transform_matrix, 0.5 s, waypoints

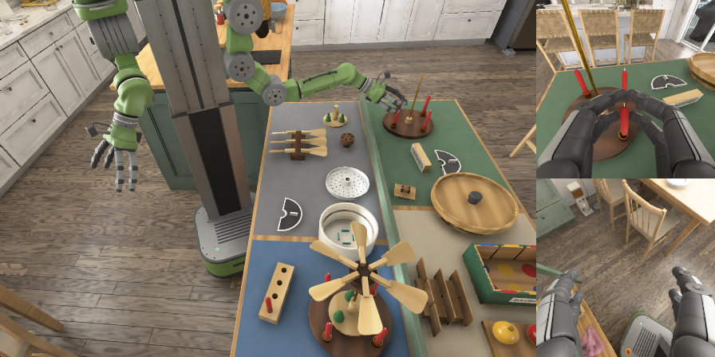R 391 -299 276, 31 -53 -79, -86 -50 0, 126, tips 18 -74 147, 18 74 147, -18 74 147, -18 -74 147. L 241 764 135, 53 73 -44, 81 -59 -1, 0, tips 18 8 146, 18 -5 146, -18 -15 147, -18 12 147. Base. Camera 1105 -25 839, -68 16 -71, 31 95 -8
right matrix: 0.394 -0.865 0.311 0.391 -0.681 -0.502 -0.533 -0.299 0.617 -0.002 -0.787 0.276; gripper: 0.126; thumb: 0.018 -0.074 0.147; index: 0.018 0.074 0.147; middle: -0.018 0.074 0.147; ring: -0.018 -0.074 0.147
left matrix: 0.267 0.808 0.526 0.241 0.351 -0.590 0.727 0.764 0.897 -0.009 -0.441 0.135; gripper: 0.000; thumb: 0.018 0.008 0.146; index: 0.018 -0.005 0.146; middle: -0.018 -0.015 0.147; ring: -0.018 0.012 0.147
base: 0.000 0.000 0.000

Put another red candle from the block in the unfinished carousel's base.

right matrix: 0.394 -0.865 0.311 0.391 -0.681 -0.502 -0.533 -0.299 0.617 -0.001 -0.787 0.276
left matrix: 0.275 0.808 0.522 0.240 0.351 -0.590 0.727 0.764 0.895 -0.017 -0.446 0.114; thumb: 0.018 0.005 0.145; index: 0.018 -0.002 0.145; middle: -0.018 -0.008 0.145; ring: -0.018 0.005 0.145
